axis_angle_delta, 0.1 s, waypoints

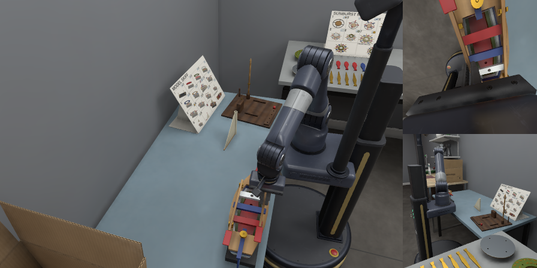R 222 441 942, 0 -1 -100, 100 -4 0, 7. Base. Camera 234 1110 1788, 23 -74 -64, -97 -26 -4

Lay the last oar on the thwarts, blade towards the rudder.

position: 0.0 0.9 -2.5; rotation: 1.00 0.01 -0.10 0.4; gripper: 0.0
base: 0.0 0.0 0.0
